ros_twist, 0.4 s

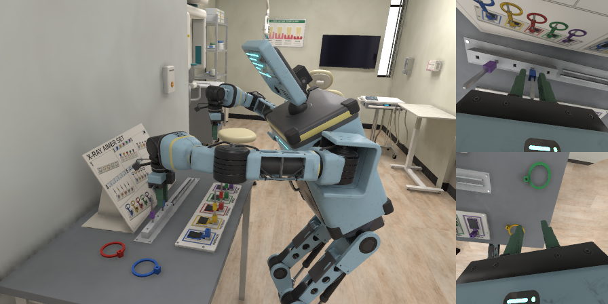R 387 -385 174, 0 0 -100, 1 -100 0, 37. L 610 61 67, 0 0 -100, -34 -94 0, 26. Base. Camera 512 1057 605, -13 -93 -33, -99 12 3

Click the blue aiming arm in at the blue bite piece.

right_twist: {linear: {x: 0.000, y: 0.000, z: 0.000}, angular: {x: 0.00, y: 0.00, z: 0.00}}
right_gripper: {position: 0.037}
left_twist: {linear: {x: 0.002, y: 0.002, z: -0.012}, angular: {x: 0.00, y: 0.00, z: 0.02}}
left_gripper: {position: 0.026}
cmd_vel: {linear: {x: 0.000, y: 0.000}, angular: {z: 0.000}}
